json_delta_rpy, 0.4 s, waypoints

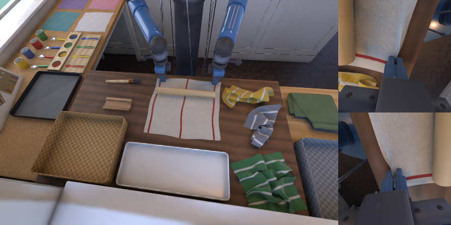R 264 -107 833, 0 0 -100, 100 -2 0, 8. L 264 173 833, 0 0 -100, -100 -1 0, 4. Base. Camera 858 51 1540, -47 -12 -87, -13 99 -6

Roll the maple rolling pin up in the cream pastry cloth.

{"right": {"position": {"x": 6.2, "y": -0.4, "z": -2.2}, "rotation": {"roll": -0.1, "pitch": 0.2, "yaw": -0.1}, "grip": 0.07}, "left": {"position": {"x": 4.9, "y": 0.7, "z": -2.7}, "rotation": {"roll": 0.0, "pitch": 0.0, "yaw": 0.1}, "grip": 0.07}, "base": {"forward": 0.0, "left": -0.1, "turn_left": 0.0}}
